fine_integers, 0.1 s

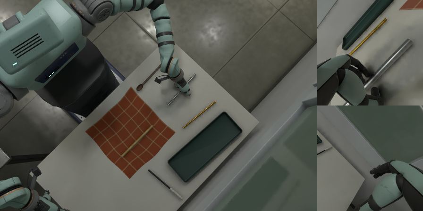R 472 -323 408, 0 0 -100, 100 0 0, 81, tips 13 -10 103, 18 89 104, 3 90 105. L 474 310 -2, 0 0 -100, -100 -5 0, 15, tips 14 -20 90, 14 -59 91, 5 -36 62. Base. Camera 580 39 1451, -9 9 -99, 72 70 0
47231,-32271,40838,-22198,-22188,8,8060,1259,-1032,10330,1784,8896,10429,338,8961,10529,47374,30972,-215,-22732,21681,36,1499,1418,-1994,9040,1403,-5865,9143,523,-3640,6196,0,0,0

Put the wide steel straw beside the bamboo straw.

47206,-32260,40848,-22199,-22197,5,8060,1258,-1031,10331,1784,8896,10429,337,8961,10529,47298,30958,-451,-22733,21685,57,1539,1425,-1959,9120,1381,-5905,9184,522,-3680,6158,0,-2,0
